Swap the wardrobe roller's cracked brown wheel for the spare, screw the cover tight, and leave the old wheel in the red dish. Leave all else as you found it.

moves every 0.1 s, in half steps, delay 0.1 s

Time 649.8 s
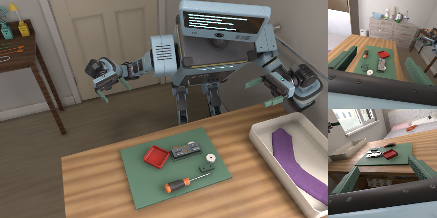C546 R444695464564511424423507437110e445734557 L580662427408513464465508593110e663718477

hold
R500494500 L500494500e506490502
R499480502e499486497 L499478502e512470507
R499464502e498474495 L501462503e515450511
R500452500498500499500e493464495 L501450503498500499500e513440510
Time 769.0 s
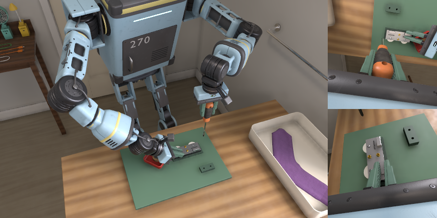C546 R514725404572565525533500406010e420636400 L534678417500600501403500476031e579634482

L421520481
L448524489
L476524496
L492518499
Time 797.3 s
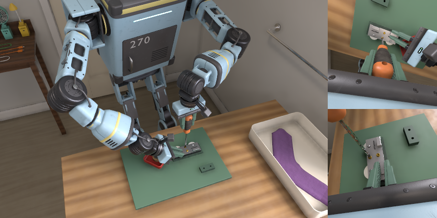C546 R514725404572565525533500406010e420636400 L518690414500600500415500447031e566637474

L499500497501380498500
L499500497501380498500
L501502498501402498500
L500504500498456499500
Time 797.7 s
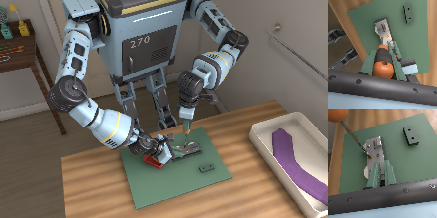C546 R514725404572565525533500406010e420636400 L518691413500600501497501400031e565640474

L500506500500500500500
hold
L500504500
hold
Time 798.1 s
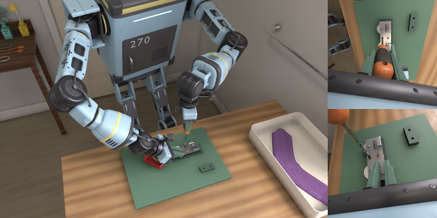C546 R514725404572565525533500406010e420636400 L518691413500600501505501400031e564640474

hold
L499504502499550502500
L501504503499598502500
L501504503499618502500
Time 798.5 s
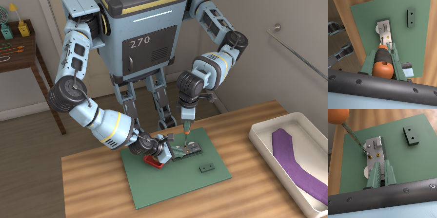C546 R514725404572565525533500406010e420636400 L518691413500600501481501402031e565640474

L502504501499620502500
L502504501499622502500
L502504501499622502500
L502504501499620502500
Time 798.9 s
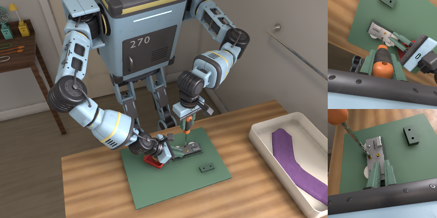C546 R514725404572565525533500406010e420636400 L518691414500600501407500462031e566636474

L502504501499620502500
L503504499499620502500
L503504499499620502500
L503504499499622502500
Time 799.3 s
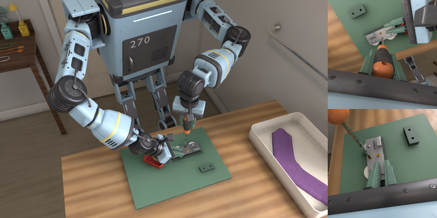C546 R514725404572565525533500406010e420636400 L519691414500600501407500537031e567634474

L503504499499622502500
L501504498499620502500
L502504496499620502500
L502504496499622502500
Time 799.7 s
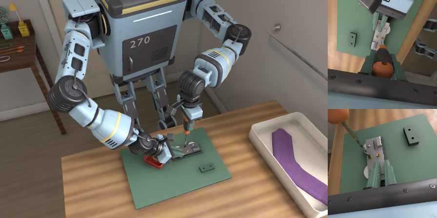C546 R514725404572565525533500406010e420636400 L519691413500600501470499595031e567632474

L501504498499622502500
L499504497499620502500
L499504497499620502500
L499504497499622502500
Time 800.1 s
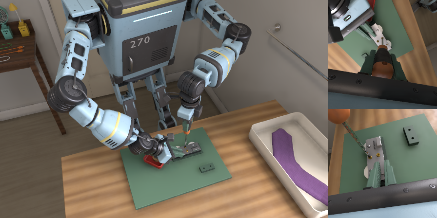C546 R514725404572565525533500406010e420636400 L519691413500600501554499584031e566631473

L499504497499614502500
R500500500502500501500 L498504499499574502500
L500504500
L500504500498508499500
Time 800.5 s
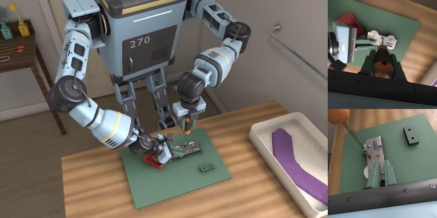C546 R514725404572565525533500406010e420636400 L519691413500600501594500535031e566630473

hold
L500504500500510500500
L500504500499544502500
L498504499499580502500
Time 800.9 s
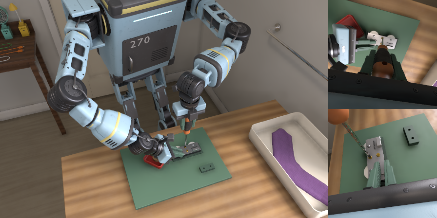C546 R514725404572565525533500405010e420636400 L519691413500600501596500529031e566630473

L498504499499598502500
L498504499499596502500
L498504499499562502500
hold
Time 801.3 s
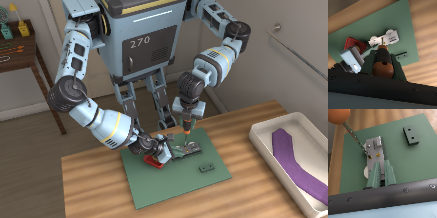C546 R514725404572565525533500405010e420636400 L518691413500600501594501465031e566629472

L500504500498508499500
hold
L500504500
L500504500500502500500
L500502500500492500500
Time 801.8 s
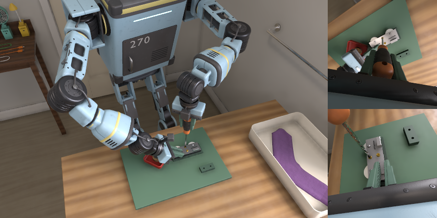C546 R514725404572565525533500405010e420636400 L518691413500600501593500463031e566629472

L500500500500484500500
L500498500500486500500
L501494498500486500500
L501494498498454499500
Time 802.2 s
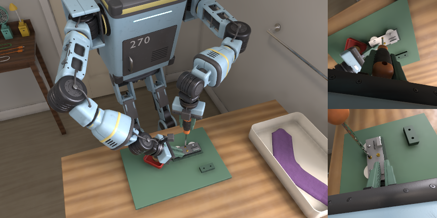C546 R514725404572565525533500406010e420636400 L518691413500600501596500470031e566629472

L502498501498416499500
L502500501500396500500
L502500501501390498500
L502500501501390498500
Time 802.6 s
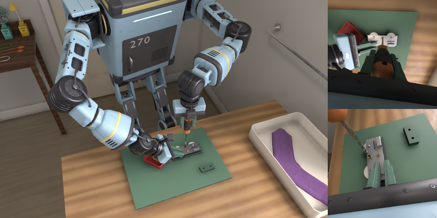C546 R514725404572565525533500406010e420636400 L519690413500600500594500533031e566629473

L502500501500392500500
L502500501500390500500
L501500503501390498500
L501500503501390498500
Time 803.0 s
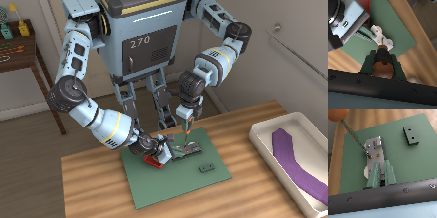C546 R514725404572565525533500406010e420636400 L519690413499600500550500587031e567630473

L501500503499390497500
L501500503499390497500
L499500502501392498500
L497500501500392500500
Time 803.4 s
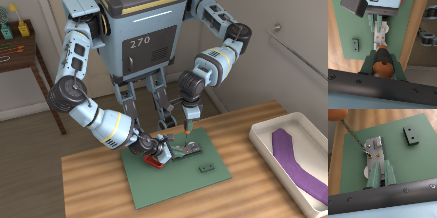C546 R514725404572565525533500406010e420636400 L519691413500600500471500596031e567631473

L497502501501392498500
L499500502501390498500
L497500501499398497500
L499504502
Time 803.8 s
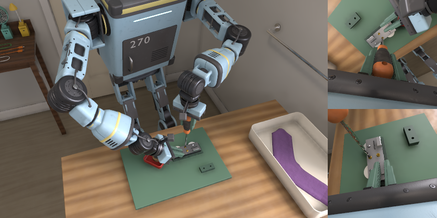C546 R514725404572565525533500406010e420636400 L519691414500600501411499545031e567633474

L499508502500502500500
L503506499499558502500
L503504499499596502500
L503504499500614500500
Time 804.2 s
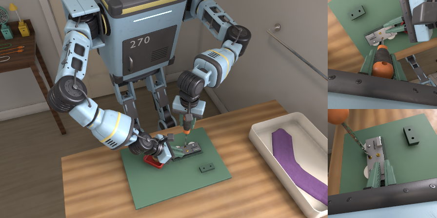C546 R514725404572565525533500406010e420636400 L519691414500600500412499547031e567633474

L501504498500612500500
L501504498500572500500
L501504498500530500500
hold
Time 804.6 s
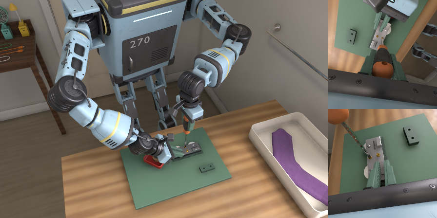C546 R514725404572565525532500405010e420636400 L519691413500600501455499589031e567632473

hold
L500504500500518500500
L500504500500528500500
L500504500500522500500
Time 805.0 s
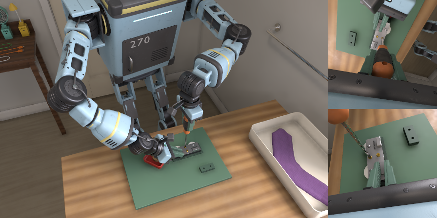C546 R514725404572565525532500405010e420636400 L519691413500600501459499591031e567632473

hold
hold
L501504498500518500500
L501504498500530500500
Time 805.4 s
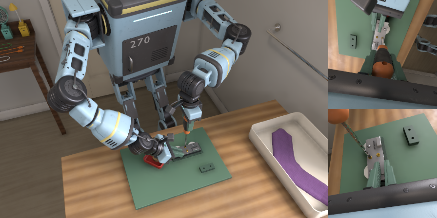C546 R514725404572565525533500405010e420636400 L519691413500600501468499595031e567632473

L500504500500524500500
hold
hold
hold
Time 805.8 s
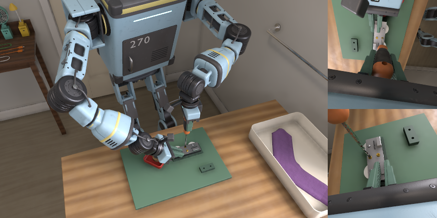C546 R514725405572565525533500405010e420636400 L519691413500600501479499598031e566631473

L503504499499516502500
L503504499499528502500
L501504498498524499500
R501500498
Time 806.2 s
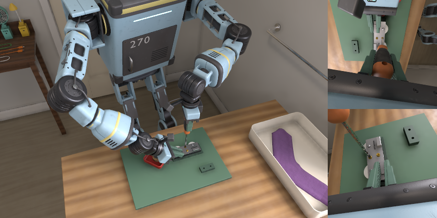C546 R514725405572565525533500405010e420636400 L519691413499600501489499599031e567631473

hold
hold
L501504498500518500500
L501504498500528500500
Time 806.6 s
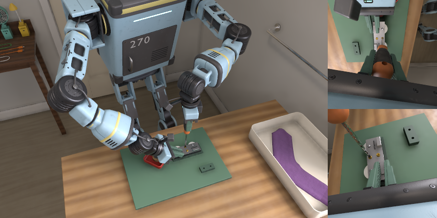C546 R514725405572565525533500405010e420636400 L519691413500600501492499600031e567631473

L501504498498522499500
hold
hold
L501504498500518500500
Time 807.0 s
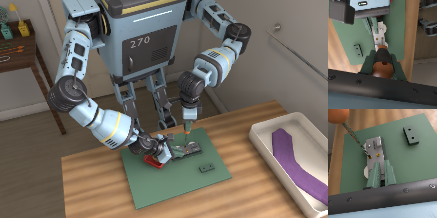C546 R514725405572565525533500405010e420636400 L519691413500600501502499600031e567631473

L501504498500530500500
L501504498500524500500
hold
hold
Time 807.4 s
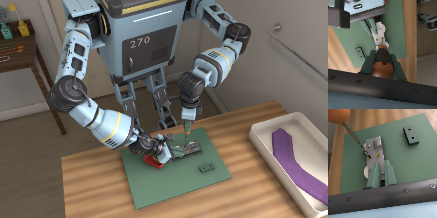C546 R514725405572565525533500405010e420636400 L519691413500600501515499599031e566631473

L500504500498518499500
L500504500497530501500
L501504498499524502500
hold
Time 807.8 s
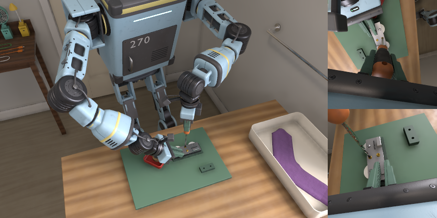C546 R514725405572565525533500405010e420636400 L519691413500600501524499597031e567631473

hold
hold
L501504498498518499500
L501504498498530499500
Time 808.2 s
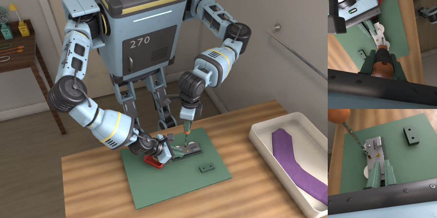C546 R514725405572565525533500405010e420636400 L519691413500600501527499596031e567631473

L501504498498524499500
hold
hold
L501504498500518500500
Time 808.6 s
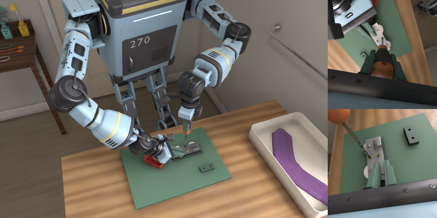C546 R514725405572565525533500405010e420636400 L519691413500600501538499592031e566630473

L501504498500530500500
L501504498498524499500
hold
hold
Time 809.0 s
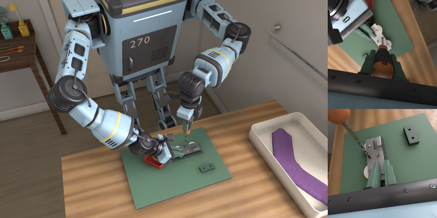C546 R514725405572565525533500405010e420636400 L519691413500600501549499587031e566630473

L501504498500518500500
L501504498499530502500
L501504498498524499500
L500504500498514499500
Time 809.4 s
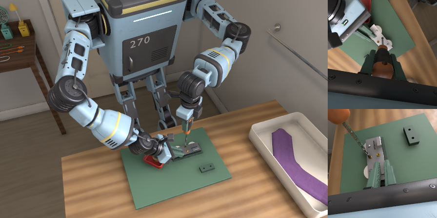C546 R514725405572565525532500405010e420636400 L519691413500600501556499583031e566630473

hold
L501504498
L501504498500510500500
L501502498498494499500
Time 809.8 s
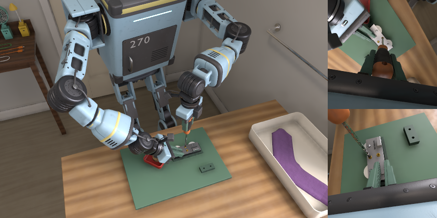C546 R514725405572565525532501405010e420636400 L519691413500600501557499582031e566630473

L500502500498480499500
L501498498498482499500
L501494498500492500500
L500488500
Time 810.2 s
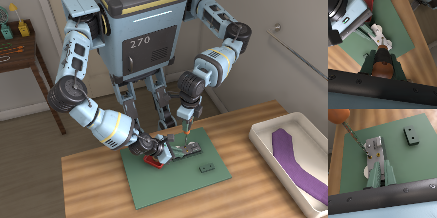C546 R514725404572565526533500406010e420636400 L519691413500600501548500588031e567630473

L500486500
hold
hold
L500500500
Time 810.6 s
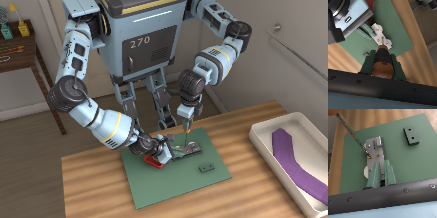C546 R514725404572565526533500406010e420636400 L519689413500600500548500588031e567629473

hold
L500500500500490500500
L501498498500450500500
L502496496501408498500
L502496496501388498500
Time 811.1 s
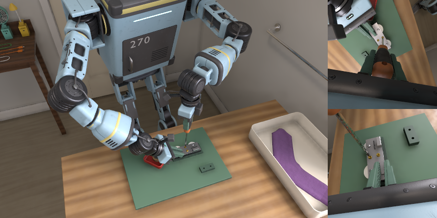C546 R514725404572565526533500406010e420636400 L519689413500600501524499597031e567629473

L502496496499384497500
L502496496499382497500
L502496496499384497500
L502498496500384500500
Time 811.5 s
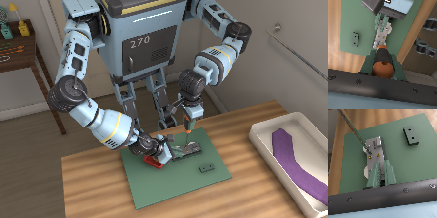C546 R514725404572565526533500406010e420636400 L520688412500600501442500581031e566630473

L500500496500382500500
L501500494501382498500
L501500494499382497500
L501500494499382497500
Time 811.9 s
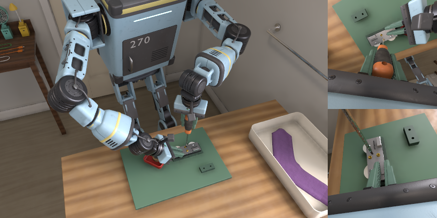C546 R514725404572565526533500406010e420636400 L520688410500600501400500507031e565631473

L499500493501384498500
L499500493501384498500
L501500494501384498500
L501500492499382497500
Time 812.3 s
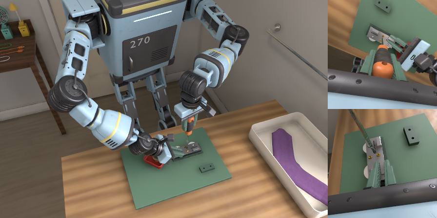C546 R514725404572565526533500406010e420636400 L520688409500600501423500436031e564633472

L501498492499384497500
L500500496500402500500
L501500498500424500500e496514500
L500500500500458500500
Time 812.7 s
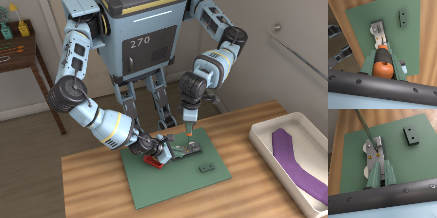C546 R514725404572565526533500406010e420636400 L520688408500600500501500400031e563635472

L498498499500486500500
L500500500
hold
L500500500500500500500
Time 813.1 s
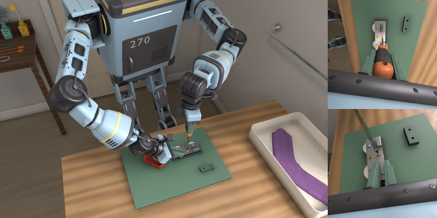C546 R514725404572565526533500406010e420636400 L520688408500600500513500401031e562635472

L500500500
L500502500
L500504500
L499506502
L499508502
L502508501
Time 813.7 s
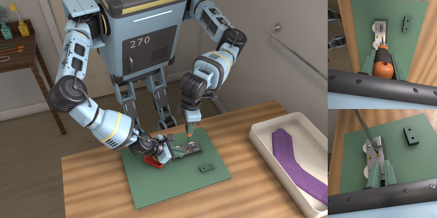C546 R514725404572565526533500406010e420636400 L520689408500600500513500401031e562636472

L500508500
L500506500
L500506500
L500506500
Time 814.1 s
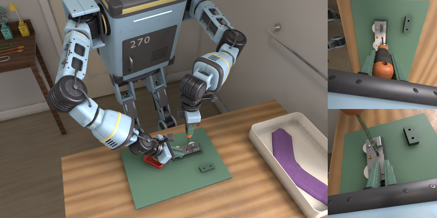C546 R514725404572565525533500406010e420636400 L520690408500600500513500401031e562637472

hold
hold
L502506501500548500500
L501506503499598502500
L503506503501618503500
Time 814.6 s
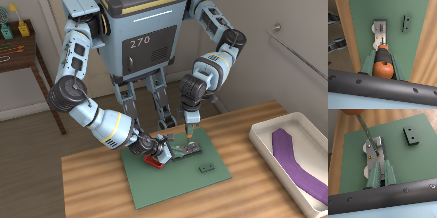C546 R514725404572565525533500406010e420636400 L520690408500600500489500401031e563636472

L504506502499622502500
L504506502500620500500
L504506502500618500500
L504506500500616500500
